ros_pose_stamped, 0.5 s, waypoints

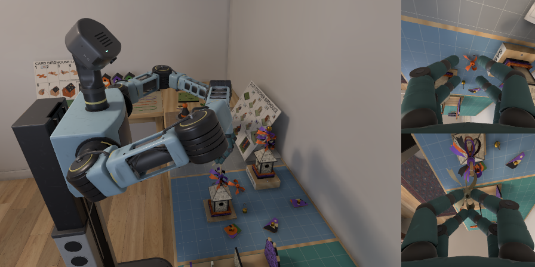R 413 -54 1123, -6 -31 -95, 98 -21 0, 8, tips 19 -13 130, 19 11 130, -19 5 132, -19 -6 132. L 493 188 992, 6 -30 -95, 98 19 0, 26, tips 19 21 131, 19 -21 131, -19 -20 131, -19 20 131. Base. Camera 249 -726 1636, 13 85 -52, 99 -16 -1
right_pose: {position: {x: 0.4130, y: -0.0541, z: 1.1234}, orientation: {x: 0.767, y: 0.621, z: -0.125, w: 0.103}}
right_gripper: {position: 0.0077}
right_thumb: {thumb_x: 0.0185, thumb_y: -0.0131, thumb_z: 0.1298}
right_index: {index_x: 0.0186, index_y: 0.0108, index_z: 0.1305}
right_middle: {middle_x: -0.0186, middle_y: 0.0050, middle_z: 0.1319}
right_ring: {ring_x: -0.0186, ring_y: -0.0058, ring_z: 0.1316}
left_pose: {position: {x: 0.4926, y: 0.1881, z: 0.9919}, orientation: {x: 0.629, y: 0.761, z: -0.098, w: 0.121}}
left_gripper: {position: 0.0257}
left_thumb: {thumb_x: 0.0185, thumb_y: 0.0210, thumb_z: 0.1306}
left_index: {index_x: 0.0186, index_y: -0.0209, index_z: 0.1313}
left_middle: {middle_x: -0.0186, middle_y: -0.0202, middle_z: 0.1311}
left_ring: {ring_x: -0.0186, ring_y: 0.0204, ring_z: 0.1312}
base: {forward: 0.0000, left: 0.0000, turn_left: 0.000}

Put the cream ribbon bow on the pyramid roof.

right_pose: {position: {x: 0.4230, y: -0.0439, z: 1.1126}, orientation: {x: 0.763, y: 0.627, z: -0.118, w: 0.103}}
right_gripper: {position: 0.0000}
right_thumb: {thumb_x: 0.0185, thumb_y: -0.0072, thumb_z: 0.1276}
right_index: {index_x: 0.0186, index_y: -0.0005, index_z: 0.1256}
right_middle: {middle_x: -0.0186, middle_y: -0.0110, middle_z: 0.1239}
right_ring: {ring_x: -0.0186, ring_y: 0.0100, ring_z: 0.1238}
left_pose: {position: {x: 0.4926, y: 0.1881, z: 0.9905}, orientation: {x: 0.629, y: 0.762, z: -0.096, w: 0.121}}
left_gripper: {position: 0.0260}
left_thumb: {thumb_x: 0.0185, thumb_y: 0.0208, thumb_z: 0.1306}
left_index: {index_x: 0.0186, index_y: -0.0215, index_z: 0.1313}
left_middle: {middle_x: -0.0186, middle_y: -0.0198, middle_z: 0.1311}
left_ring: {ring_x: -0.0186, ring_y: 0.0205, ring_z: 0.1312}
base: {forward: 0.0001, left: -0.0001, turn_left: 0.000}
